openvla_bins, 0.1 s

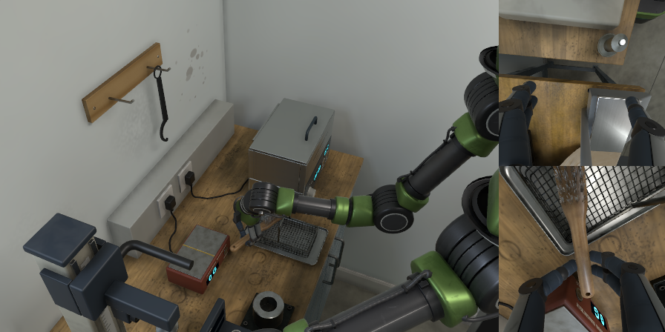R -9 223 1427, -1 76 65, 65 50 -57, 15, tips 0 -14 144, 12 17 146, -12 19 146. L -234 611 760, 0 75 66, 92 26 -30, 126, tips 0 75 145, 12 -74 147, -12 -74 147. Camera 1166, 0 -75 -66

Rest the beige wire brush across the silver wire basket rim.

128 128 128 128 128 128 0 128 119 134 128 137 132 128 135 131 128 128 128 128 128 128 255 128 128 128 128 128 128 128 128 128
